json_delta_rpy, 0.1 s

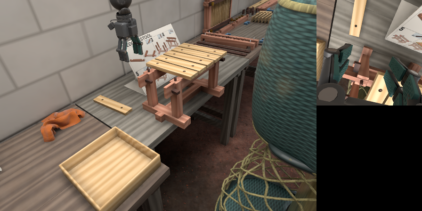R 707 128 1080, -1 0 -100, -3 -100 0, 76. Base. Camera 37 747 1438, 54 -61 -59, -79 -60 -10

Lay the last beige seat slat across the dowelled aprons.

{"arm": {"position": {"x": 14.0, "y": 8.9, "z": -18.6}, "rotation": {"roll": 0.3, "pitch": 0.4, "yaw": 0.3}}}
